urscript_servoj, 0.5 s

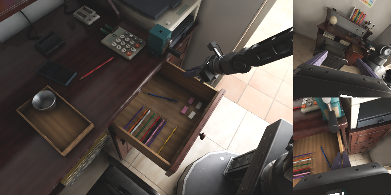R joints 11 -52 -120 124 -53 -10 169, -215 -568 112, 0 -60 -80, -100 0 0, 8. L joints 57 38 65 99 12 69 98, 476 75 432, -13 -90 -42, -97 3 23, 110. Torso joints 534. Camera 305 -449 792, -41 -24 -88, -59 81 5
servoj([0.1974, -0.9001, -2.0996, 2.1636, -0.9313, -0.1698, 2.9412]) # right
rq_move(237) # right
servoj([0.9948, 0.6634, 1.1394, 1.7240, 0.2067, 1.2045, 1.7066]) # left
rq_move(0) # left
set_torso([0.534])

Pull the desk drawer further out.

servoj([0.3837, -0.9613, -2.0833, 2.2702, -1.0669, -0.1674, 2.9142]) # right
rq_move(255) # right
servoj([0.9955, 0.6655, 1.1378, 1.7252, 0.2053, 1.2031, 1.7043]) # left
set_torso([0.535])
